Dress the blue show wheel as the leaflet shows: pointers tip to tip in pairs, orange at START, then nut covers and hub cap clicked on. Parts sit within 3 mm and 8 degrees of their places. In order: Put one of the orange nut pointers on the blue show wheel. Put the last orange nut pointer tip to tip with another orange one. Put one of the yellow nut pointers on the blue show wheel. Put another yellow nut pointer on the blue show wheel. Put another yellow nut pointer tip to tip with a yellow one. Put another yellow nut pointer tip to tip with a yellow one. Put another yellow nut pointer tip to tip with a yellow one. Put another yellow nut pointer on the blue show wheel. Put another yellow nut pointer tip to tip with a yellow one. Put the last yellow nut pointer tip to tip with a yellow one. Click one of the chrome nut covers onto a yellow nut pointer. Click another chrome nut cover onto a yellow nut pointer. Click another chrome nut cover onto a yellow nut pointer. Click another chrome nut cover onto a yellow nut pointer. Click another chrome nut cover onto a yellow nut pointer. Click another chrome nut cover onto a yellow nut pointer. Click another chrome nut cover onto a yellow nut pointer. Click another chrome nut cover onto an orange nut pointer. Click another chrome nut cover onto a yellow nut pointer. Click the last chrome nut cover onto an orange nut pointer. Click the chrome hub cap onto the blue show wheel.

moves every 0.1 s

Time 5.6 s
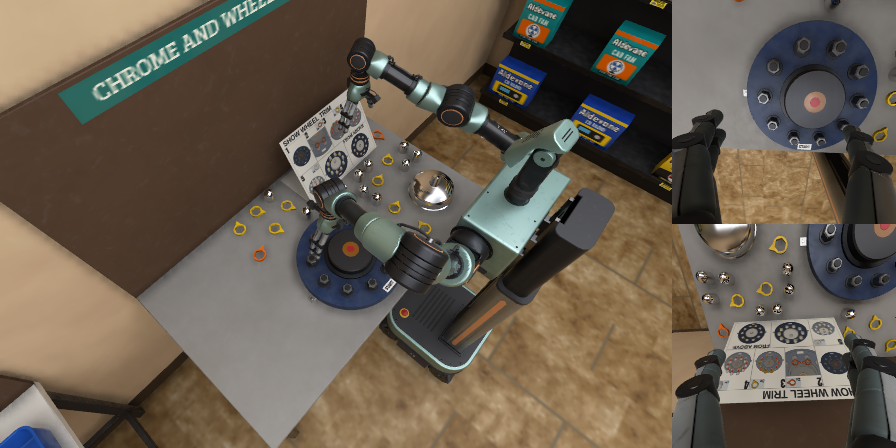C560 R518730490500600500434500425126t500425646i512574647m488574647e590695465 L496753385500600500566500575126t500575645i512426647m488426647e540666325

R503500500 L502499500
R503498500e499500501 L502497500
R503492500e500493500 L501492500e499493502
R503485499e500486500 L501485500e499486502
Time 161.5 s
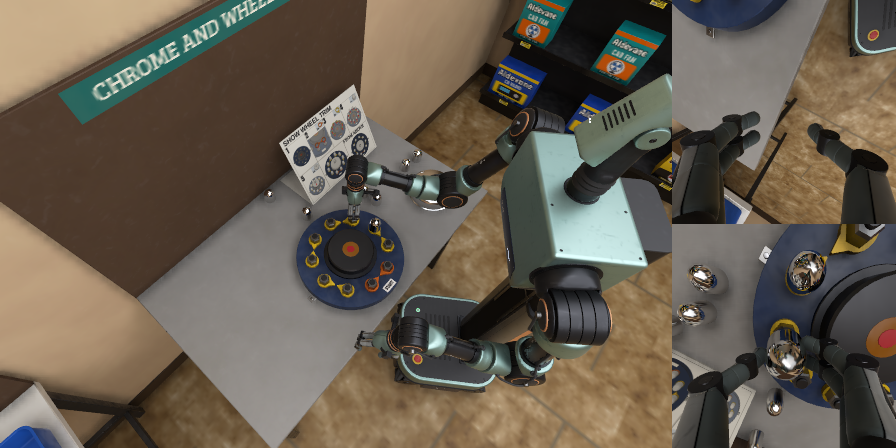C560 R517791435501600500493500400036t500474645i512526646m488527646e594746425 L527782308466594504587533464052t500535646i512466646m488466646e621752293

hold
hold
R501499500500500501500
R501499500
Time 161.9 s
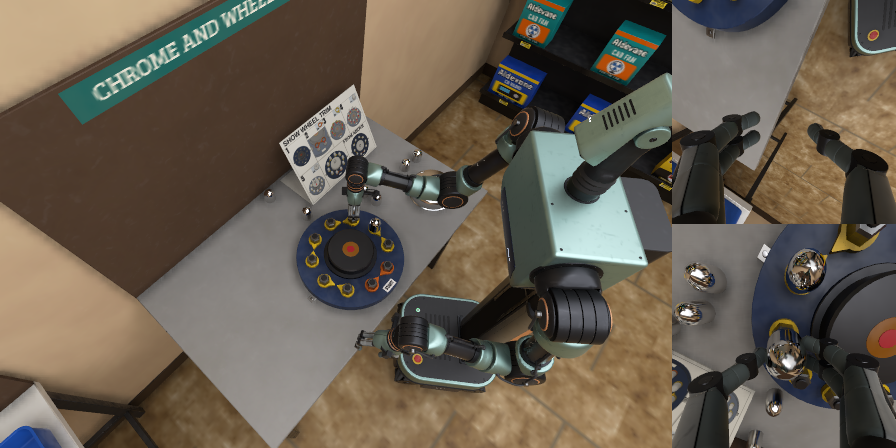C560 R517792435500600500493500400036t500474645i512526646m488527646e595746425 L527782308466594504587533464052t500535646i512466646m488466646e621752293

hold
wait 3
R501499501
hold
hold
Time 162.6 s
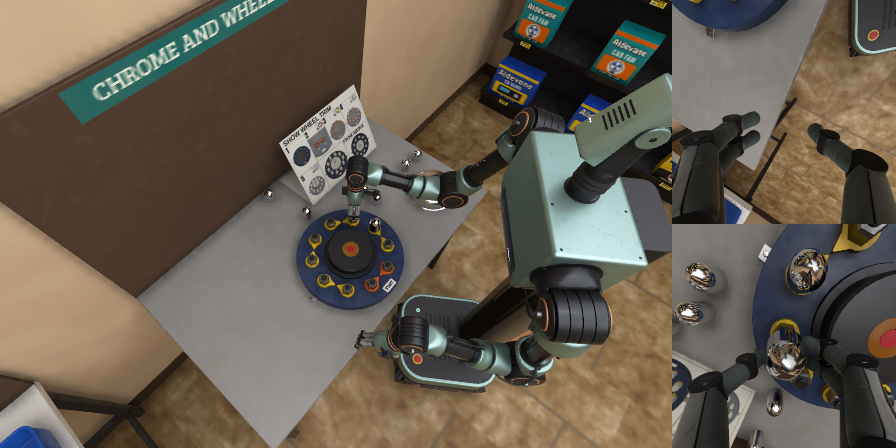C560 R517792435500600500493500400036t500474645i512526646m488527646e595746425 L527782308466594504587533464052t500535646i512466646m488466646e621752293

hold
R502507500
R502514501
R502516501
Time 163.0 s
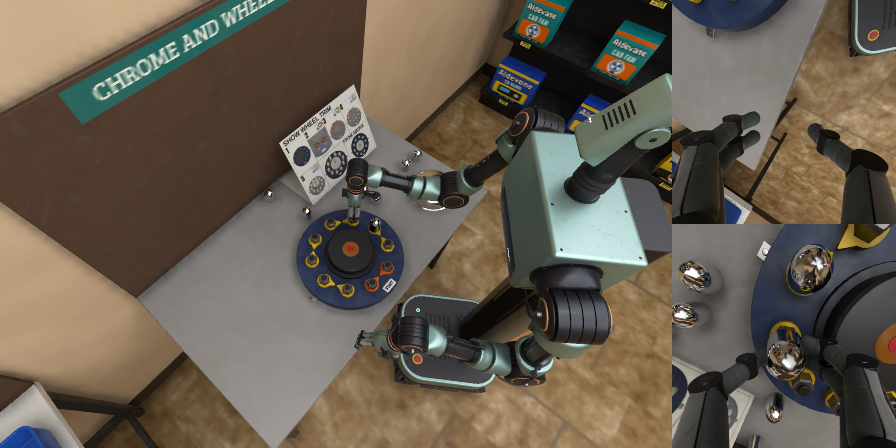C560 R517796435500600500493500400036t500474645i512526646m488527646e595747425 L527782308466594504587533464052t500535646i512466646m488466646e621752293

R501514500
R501514500
R501514500
R501514500
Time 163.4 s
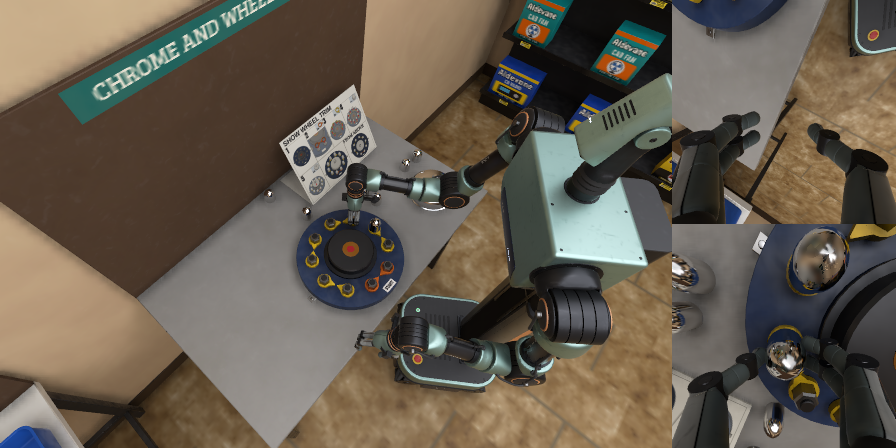C560 R517802435500600500493500400036t500474645i512526646m488527646e596747425 L527782308466594504587533464052t500535646i512466646m488466646e621752293

R501512500
R502511500
hold
R501502501
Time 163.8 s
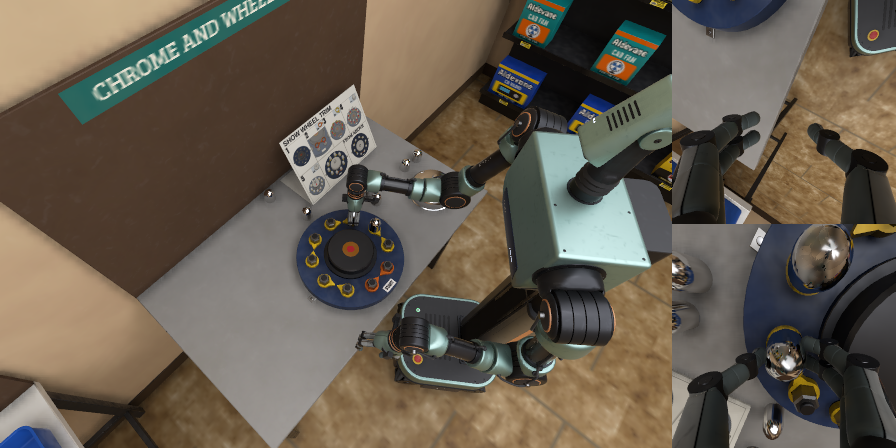C560 R517803435499600500493500400035t500474645i512526646m488527646e596747425 L527782307466594504587534464052t500535646i512466646m488466646e621752293

R501494501t500522492m500483496
R501494501
hold
R502494500
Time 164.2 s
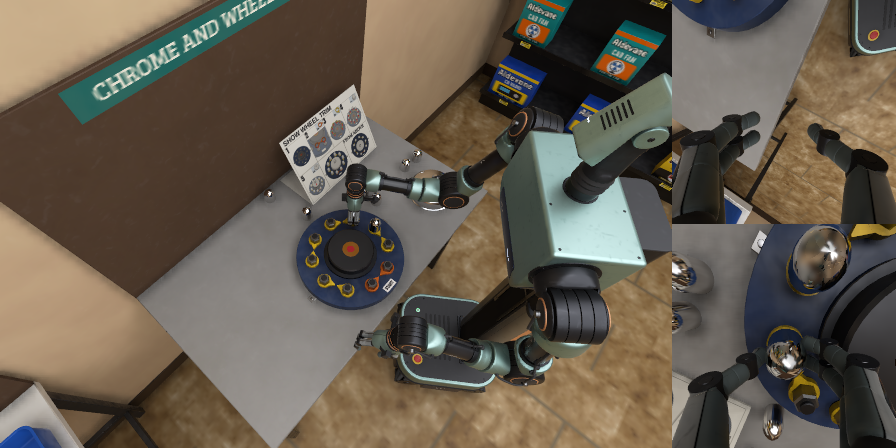C560 R517802435500600500493500400036t500474645i512527646m488528646e596747425 L526782308466594504587533464052t500535646i512466646m488466646e621752293

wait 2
R501495500t500516495i500487497m500486497
Rt500505499i500496499m500495499
Rt500499500i500501500m500501500
R501495500t500498500i500502500m500502500
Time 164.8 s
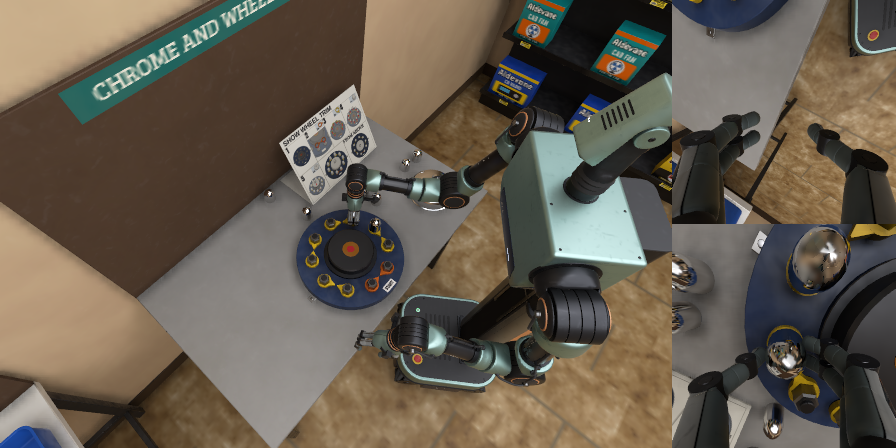C560 R517802435500600500493500400038t500473645i512528647m488529647e596747425 L527782308466594504587533464052t500535646i512466646m488466646e621752293

Rt500497500i500503500m500503500
Rt500496500i500503500m500504500
Rt500494500i500505500m500505500
Rt500495500m500503500
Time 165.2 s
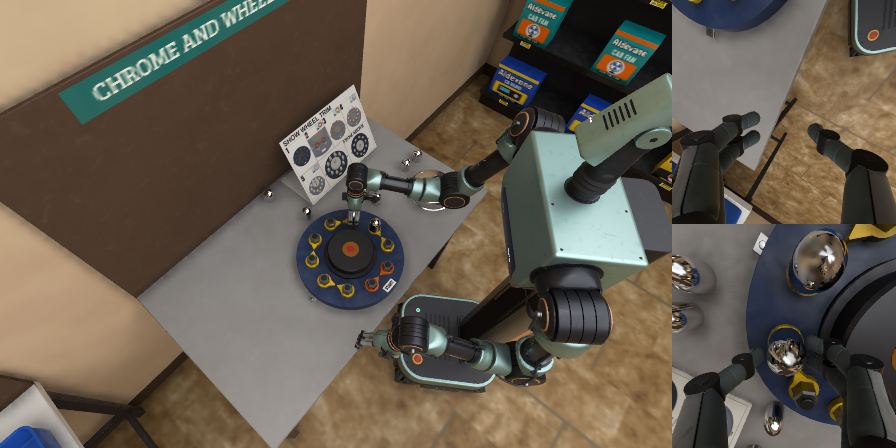C560 R517801435500600500493500400047t500468645i512532647m488533647e596747425 L527782308466594504587533464052t500535646i512466646m488466646e621752293

Rt500496500
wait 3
R501499500
hold
R501497500
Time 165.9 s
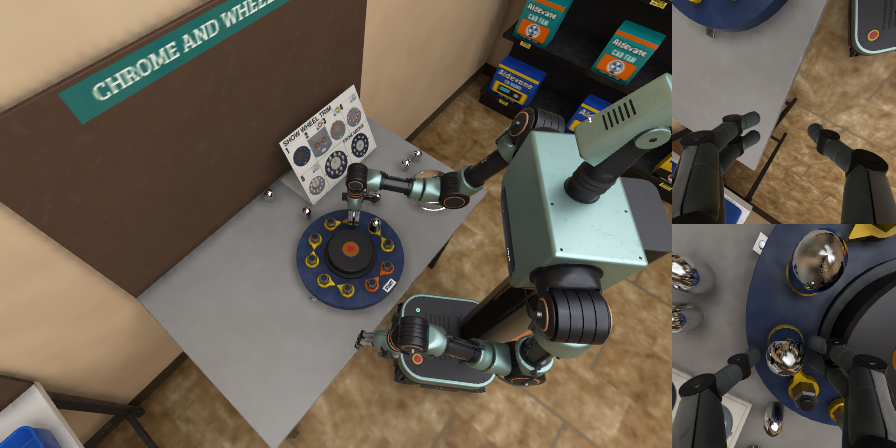C560 R517801435500600500493500400052t500465645i512534647m488534647e596747425 L527782308466594504587533464052t500535646i512466646m488466646e621752293

R501487500
R501475501
R502461506500503500500
R503452515500506500500
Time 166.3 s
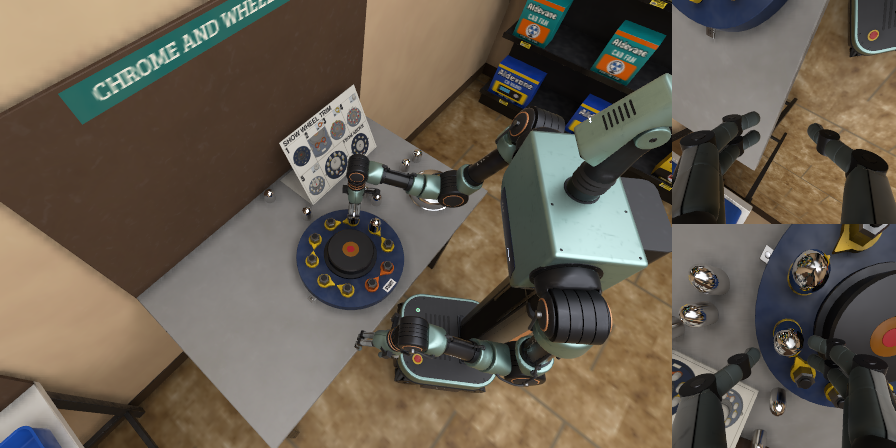C560 R517789437500600500490500400052t500465645i512534647m488534647e595746426 L527782308466594504587533464052t500535646i512466646m488466646e621752293

R505458532500508500500
R507471548499508499500
R508483558499509499500
R509491561500510500500
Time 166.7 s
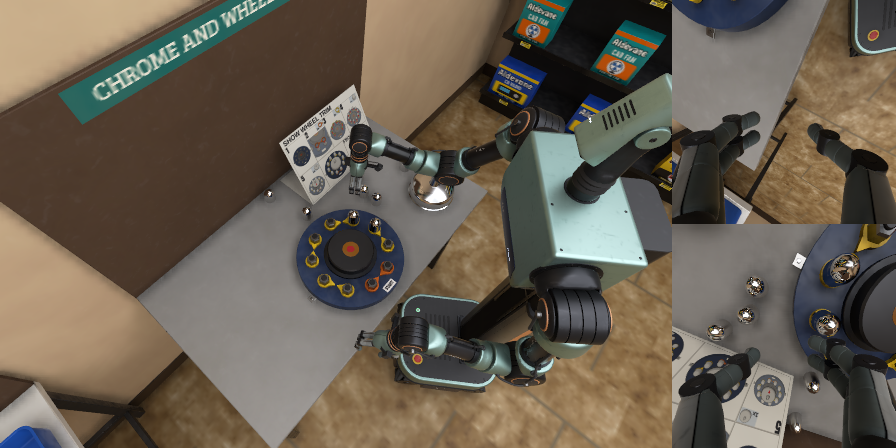C560 R520778458500600500478500403052t500465645i512534647m488534647e595742444 L527782308466594504587533464052t500535646i512466646m488466646e621752293

R510499560500510500500
R510505559500509500500
R508514556500509500500
R507523550501509500500
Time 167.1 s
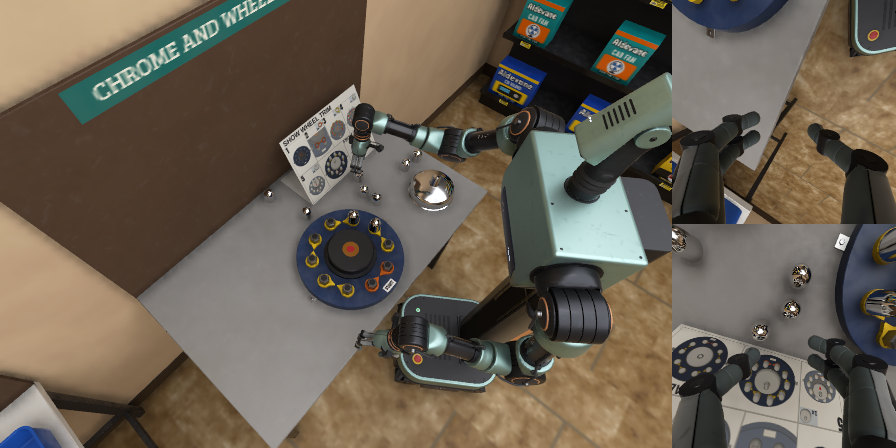C560 R523782483501600499464500407052t500465645i512534647m488534647e599735462 L527782308466594504587533464052t500535646i512466646m488466646e621752293

R506531537501508501500
R504534520501506501500
R503529508501505500500
R501521501
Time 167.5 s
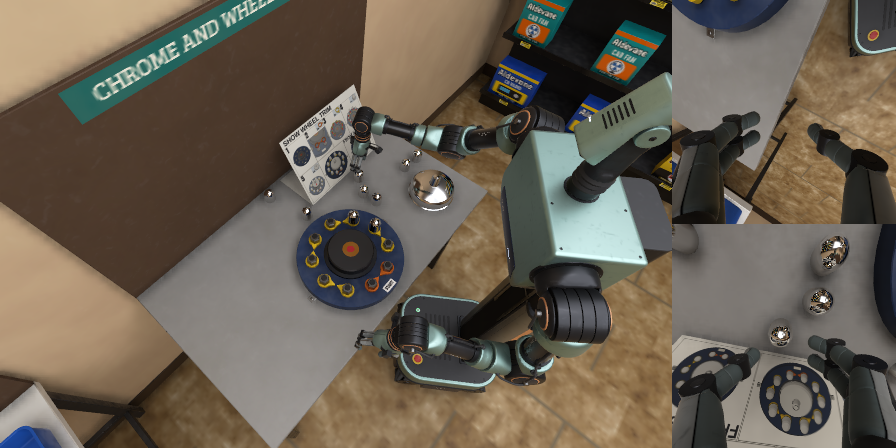C560 R525795492501600500456500410052t500465645i512534647m488534647e599733464 L527782308466594504587533464052t500535646i512466646m488466646e621752293

R501510499
hold
R501499499
hold
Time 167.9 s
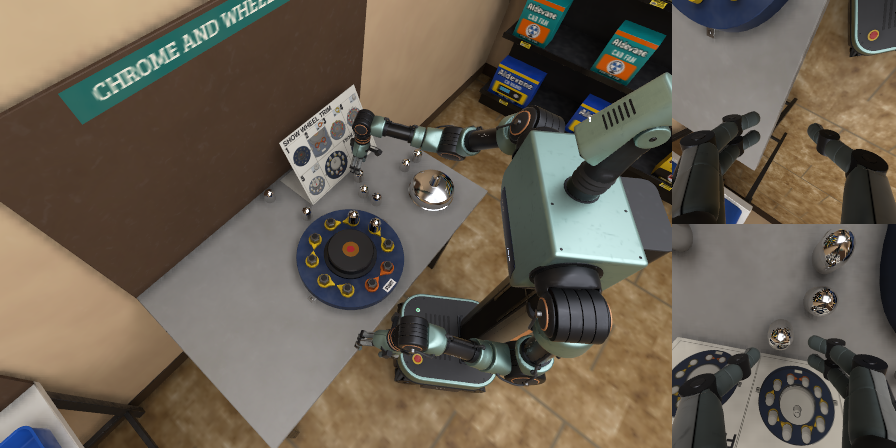C560 R525797491500600500456500410052t500465645i512534647m488534647e599734463 L527782308466594504587533464052t500535646i512466646m488466646e621752293

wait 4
R501498498
hold
hold
hold
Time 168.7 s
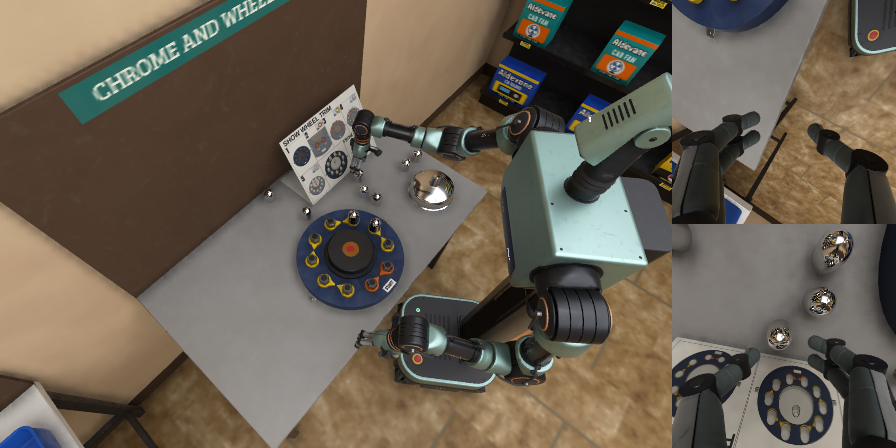C560 R525797491500600500456500410052t500465645i512534647m488534647e599734463 L527782308466594504587533464052t500535646i512466646m488466646e621752293

R501509502
R501519504
R501526504
R500527503
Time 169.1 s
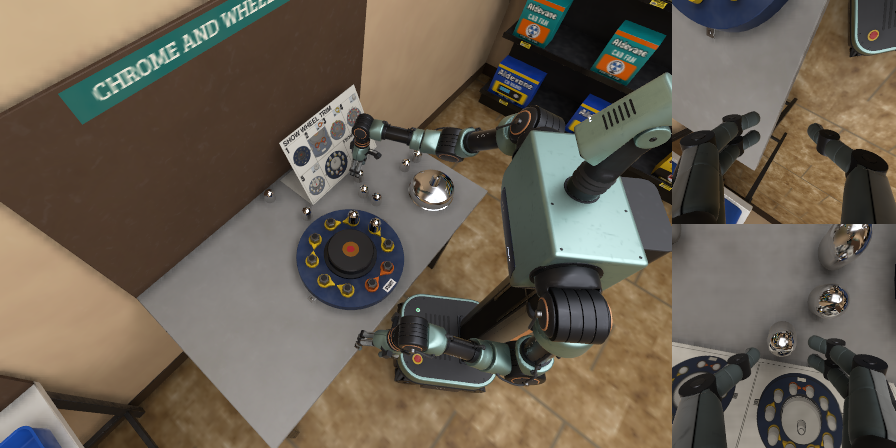C560 R525805493501600500456500410052t500465645i512534647m488534647e597734461 L527782308466594504587533464052t500535646i512466646m488466646e621752293

R500524501500500501500
R501519499
R501513499
R501507499t500504500i500496500m500495500
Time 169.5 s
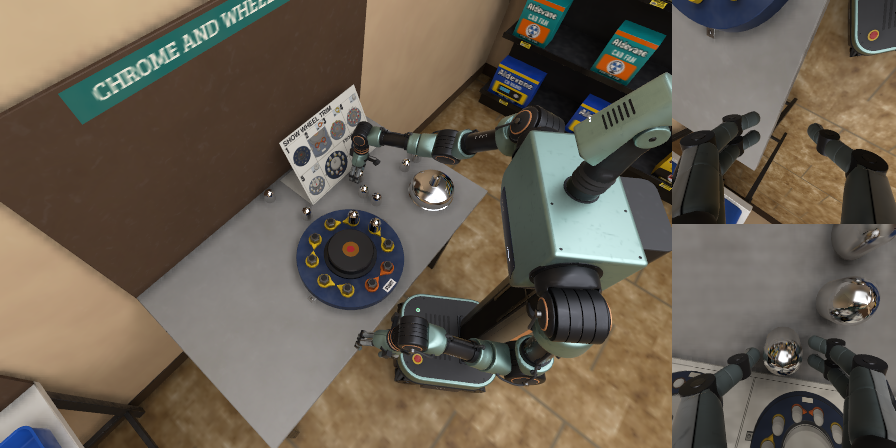C560 R524814493500600500456500410052t500465645i512534647m488534647e594734459 L527782308466594504587533464052t500535646i512466646m488466646e621752293

Rt500508500i500493500m500493500
R501500500t500507499i500494499m500494499
Rt500502500i500497500
Rt500505500i500495500m500495500
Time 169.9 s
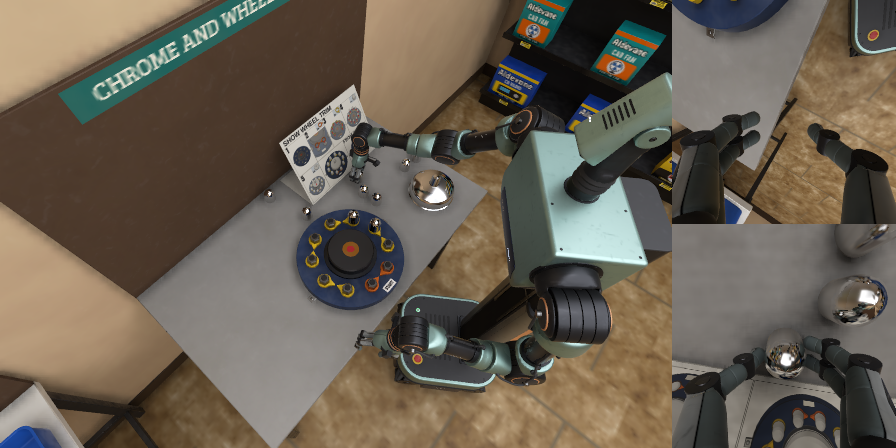C560 R524815493500600500456500410040t500471645i512529646m488528646e593734459 L527782308466594504587533464052t500535646i512466646m488466646e621752293

Rt500508499i500494499m500494499
Rt500518495i500487497m500487497
Rt500526490i500480494m500480494
R501497499t500523491i500482494m500482494
